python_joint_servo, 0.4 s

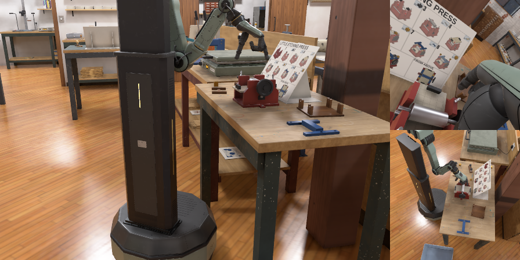R joints 88 7 139 9 -110 -12, 141 -423 1105, -3 -1 -100, 32 -95 0, 83, tips 19 -13 147, 19 125 148, 8 53 90, -14 49 80. Torso joints 758. Base. Camera -1486 -824 1300, 87 37 -32, 39 -92 0
arm.servo_j([1.536, 0.123, 2.427, 0.157, -1.913, -0.204])
arm.gripper.move(0.083)
arm.move_thumb(0.019, -0.013, 0.147)
arm.move_index(0.019, 0.125, 0.148)
arm.move_middle(0.008, 0.053, 0.090)
arm.move_ring(-0.014, 0.049, 0.080)
torso.move(0.758)
base.move(0.000, 0.000, 0.000)

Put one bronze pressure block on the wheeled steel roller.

arm.servo_j([1.451, 0.034, 2.476, 0.190, -1.880, -0.243])
arm.gripper.move(0.062)
arm.move_thumb(0.019, 0.000, 0.148)
arm.move_index(0.019, 0.106, 0.150)
